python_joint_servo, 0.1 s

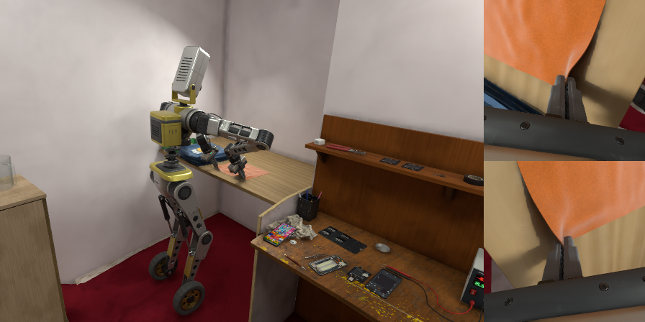R joints 80 58 -126 140 19 -73 8, 329 -206 852, 50 -2 -87, 86 10 50, 2. L joints 71 21 -115 132 28 -92 35, 301 48 852, 50 -4 -87, -87 -10 -49, 2. Torso joints 442. Base. Camera -729 -1417 1492, 62 72 -32, 77 -63 6
right.servo_j([1.398, 1.004, -2.197, 2.437, 0.332, -1.268, 0.133])
right.gripper.move(0.002)
left.servo_j([1.238, 0.368, -2.013, 2.303, 0.480, -1.614, 0.611])
left.gripper.move(0.002)
torso.move(0.442)
base.move(0.000, 0.000, 0.000)

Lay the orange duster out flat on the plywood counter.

right.servo_j([1.370, 1.040, -2.156, 2.433, 0.353, -1.248, 0.086])
right.gripper.move(0.000)
left.servo_j([1.237, 0.364, -2.003, 2.293, 0.514, -1.618, 0.603])
left.gripper.move(0.000)
